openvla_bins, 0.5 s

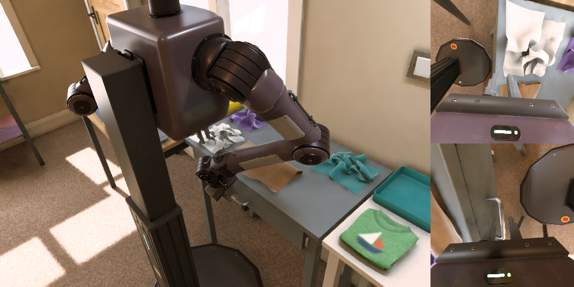R 62 196 1179, 43 54 72, -67 73 -15, 25. L -40 -20 1267, 26 70 67, 75 -59 32, 20. Base. Camera 1613, -10 -80 -59

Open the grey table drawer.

130 130 132 128 128 128 59 128 128 128 128 128 128 47 128 128 128
